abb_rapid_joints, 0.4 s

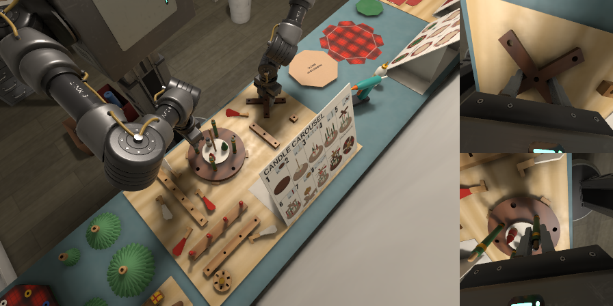R joints 84 10 -121 128 -68 -24 -58, 319 -120 119, 0 0 -100, -99 12 0, 16. L joints 74 34 -124 109 -52 -25 63, 382 257 23, 0 0 -100, 99 -12 0, 53. Torso joints 824. Base. Camera 712 -303 877, -31 28 -91, 77 63 -7
T_ROB_R: MoveAbsJ [83.6,9.8,-120.6,127.5,-67.9,-23.9,-58.4], vmax, fine, tool0;
T_ROB_R: g_MoveTo 16.3;
T_ROB_L: MoveAbsJ [74.3,34.0,-123.9,108.7,-52.4,-25.1,63.4], vmax, fine, tool0;
T_ROB_L: g_MoveTo 52.7;
Set_torso [824.1];
Set_base [0.0,0.0,0.0];

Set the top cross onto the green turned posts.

T_ROB_R: MoveAbsJ [83.6,9.9,-120.6,127.5,-67.9,-24.0,-58.5], vmax, fine, tool0;
T_ROB_R: g_MoveTo 29.2;
T_ROB_L: MoveAbsJ [74.3,34.0,-123.9,108.6,-52.4,-25.0,63.4], vmax, fine, tool0;
T_ROB_L: g_MoveTo 42.8;
